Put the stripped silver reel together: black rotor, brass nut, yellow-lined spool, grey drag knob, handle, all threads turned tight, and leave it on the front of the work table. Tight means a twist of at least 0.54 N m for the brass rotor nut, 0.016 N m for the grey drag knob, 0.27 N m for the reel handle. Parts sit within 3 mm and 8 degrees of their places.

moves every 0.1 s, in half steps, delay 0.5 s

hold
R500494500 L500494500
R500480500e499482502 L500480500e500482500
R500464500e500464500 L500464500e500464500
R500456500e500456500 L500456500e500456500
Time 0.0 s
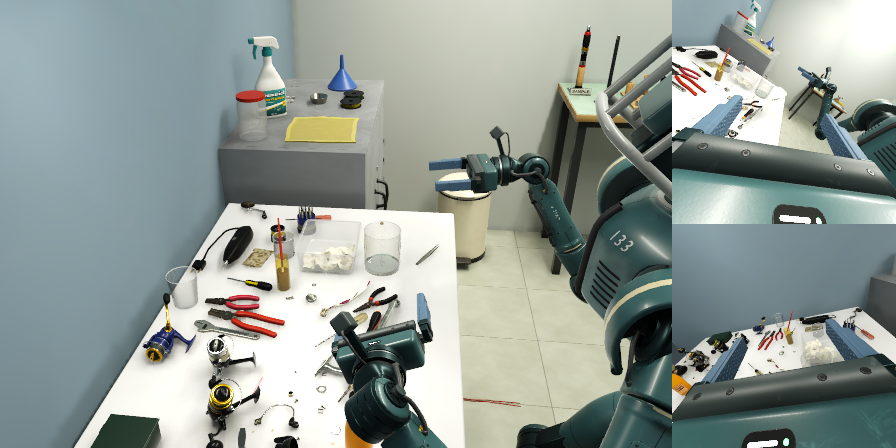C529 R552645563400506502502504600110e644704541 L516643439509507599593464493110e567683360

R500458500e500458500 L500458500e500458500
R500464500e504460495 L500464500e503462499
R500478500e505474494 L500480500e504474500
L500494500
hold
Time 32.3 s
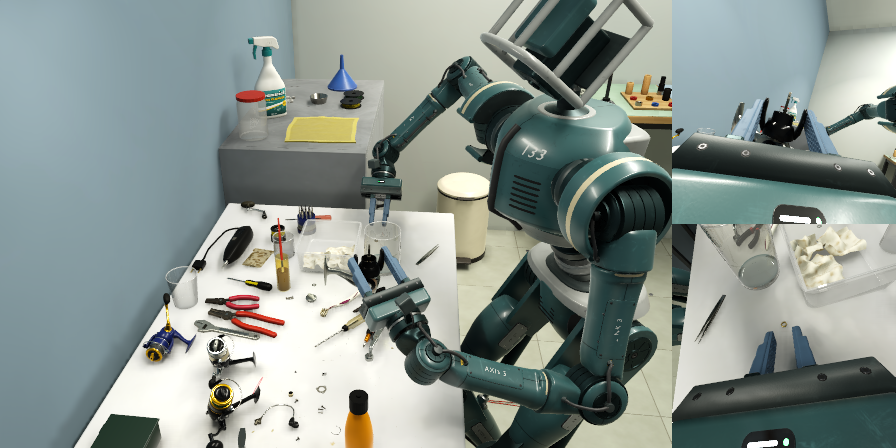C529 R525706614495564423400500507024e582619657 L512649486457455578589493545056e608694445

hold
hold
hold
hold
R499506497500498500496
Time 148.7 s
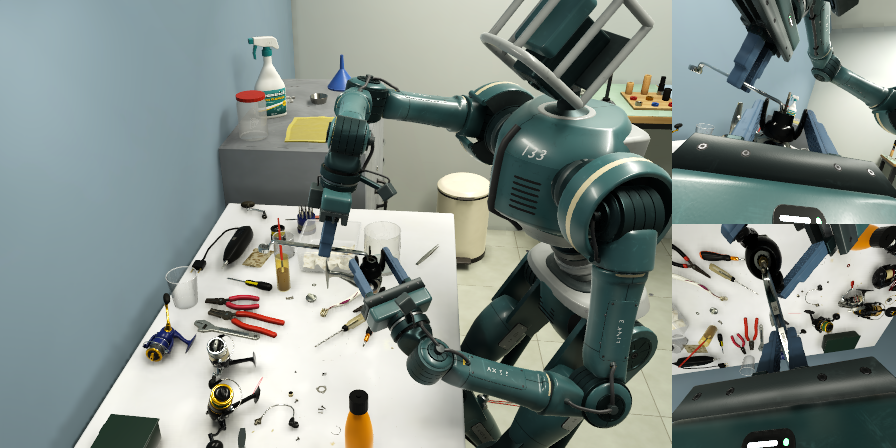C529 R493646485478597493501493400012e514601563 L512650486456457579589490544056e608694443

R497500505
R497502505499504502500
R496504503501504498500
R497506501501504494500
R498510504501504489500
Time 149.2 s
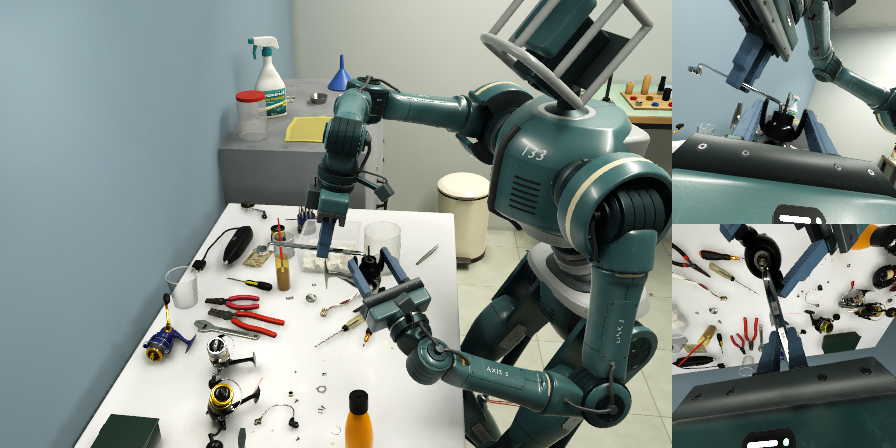C529 R493646484479598493501493400012e514602562 L512650485456457579589490544056e608694443

R499512506500508487500
R498512508500510487500
R498506504500506491500
R499502502499502497500
hold
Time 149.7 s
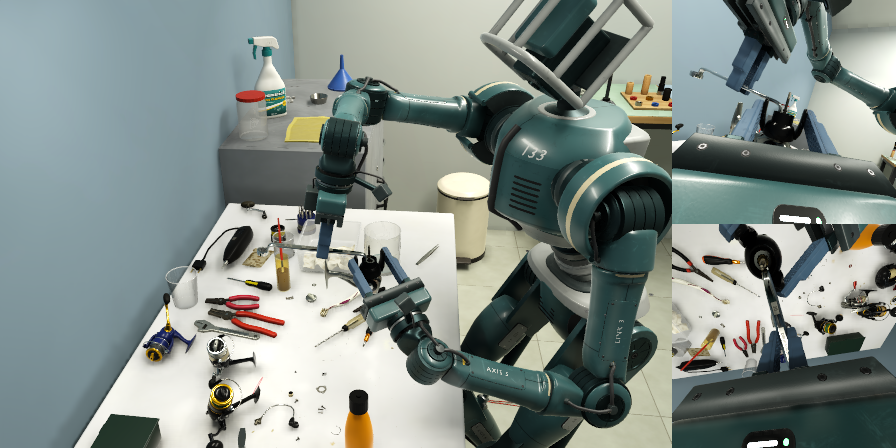C529 R493647485484599494498493400012e514603562 L512650486456457579589490544056e608694443

hold
R501502512501516498500
R504502524501532498500
R506502529501538498500
R508500526501536498500
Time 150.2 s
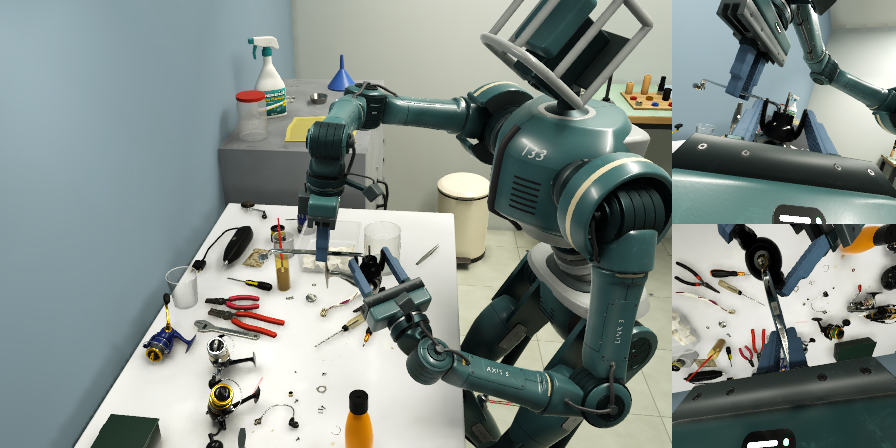C529 R492649486491599494492493401012e513605562 L512650486456457579589490544056e608694443

R508500524502536501500
R511500523502534501500
R511500523500534500500
R513500524500536500500
R514498522503536499500
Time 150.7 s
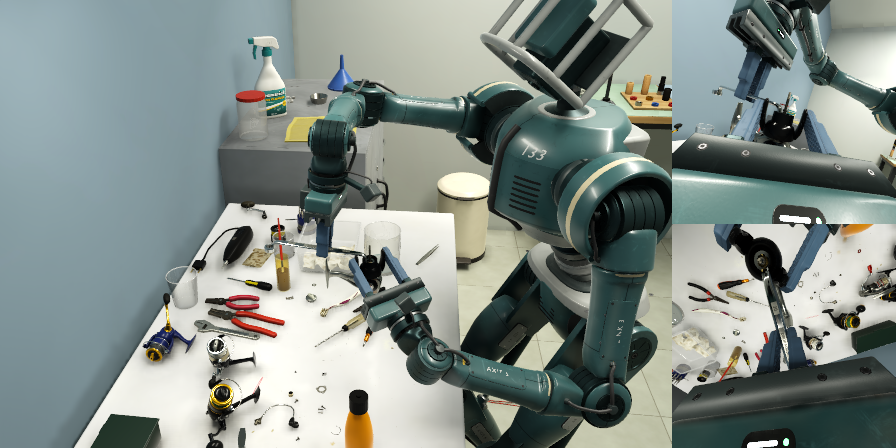C529 R494650492492600496466494406012e513605567 L512650486457457579589490544056e608694443

R516498521503536499500
R517500519502536501500
R518500518500534500500
R521500517501536498500
R522498515503536499500e503486508
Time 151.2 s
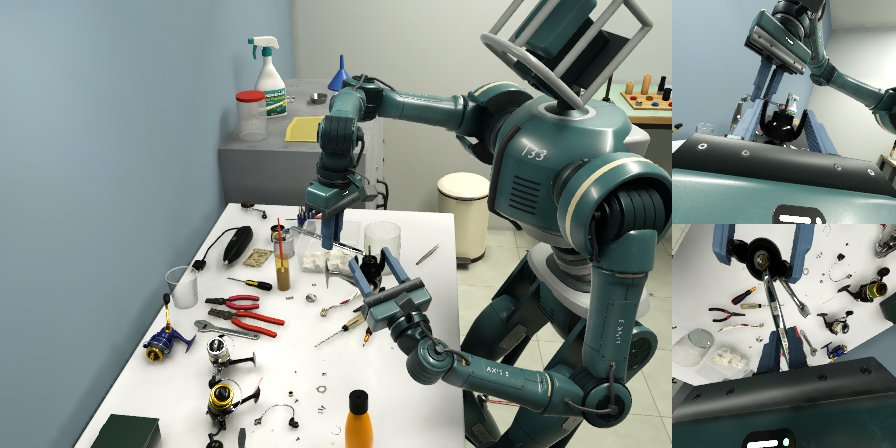C529 R497649498491600500437494423012e512603572 L512650486456457579589490544056e608694443

R523498513502536501500
R523500513502536501500
R523500511501536498500
R524500509501536498500
R525498508502536501500
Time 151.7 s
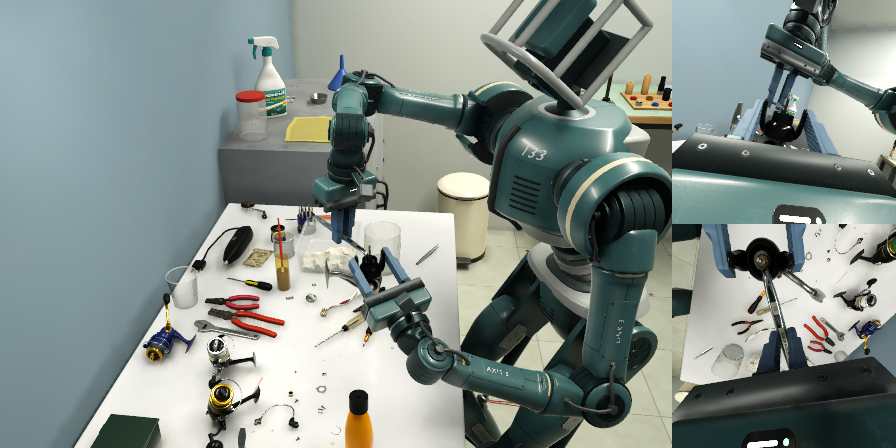C529 R502649503492600503415495448012e512601576 L512650486456457579589490544056e608694443

R526498506502536501500
R525498503503536499500
R526500501501536498500
R526500501500536500500
R527500500500536500500
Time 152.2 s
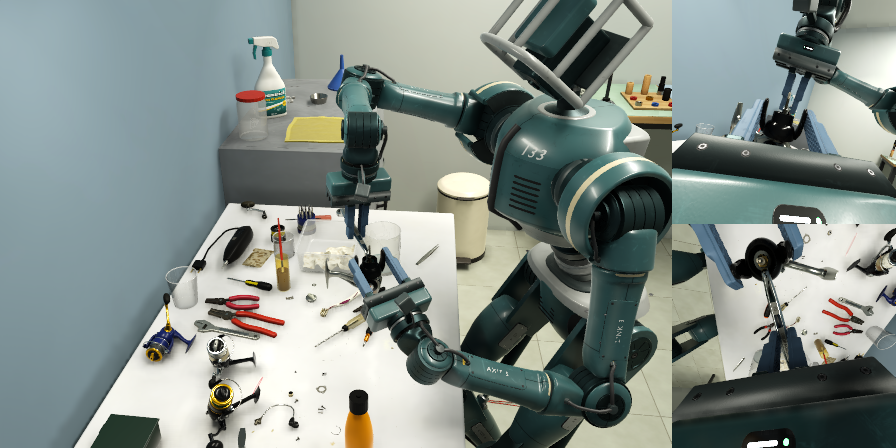C529 R509649506494600506402495480012e513599577 L512650486456457579589490544056e608694443

R526498497502536501500
R527498495503536499500
R526498492501536498500
R524500492500536500500
R520500492500530500500
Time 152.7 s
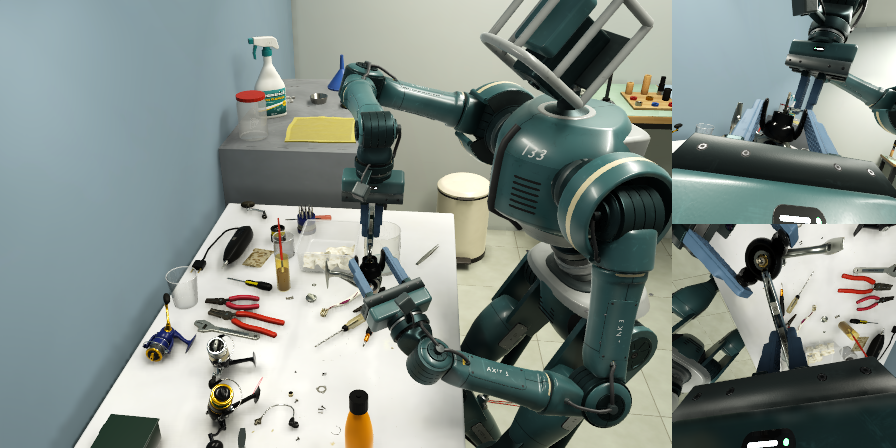C529 R517649506497600508401496514012e513598577 L512650486456457579589490544056e608694443

R516498494501524498500
R508498497
R503500499502504501500
hold
R500500500500500500500
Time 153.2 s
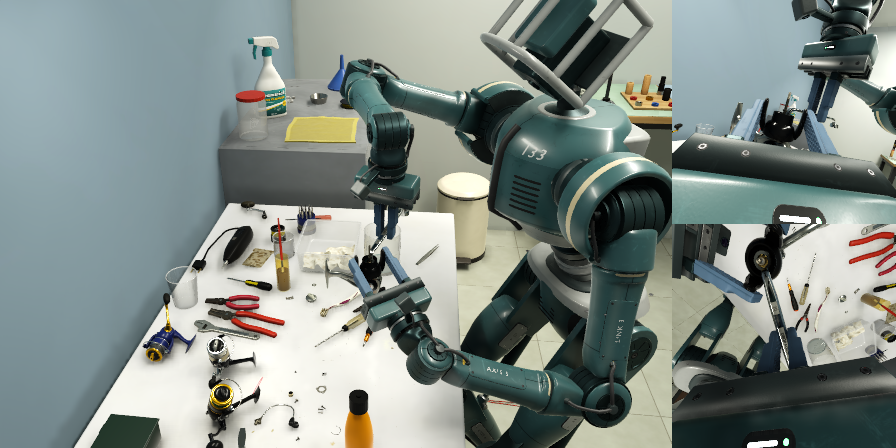C529 R523649504500600510411496545012e514596574 L512650486456457579589490544056e608694443

hold
R505498498503508499500
R509494495504516497500
R506490496
R496488500500496500500
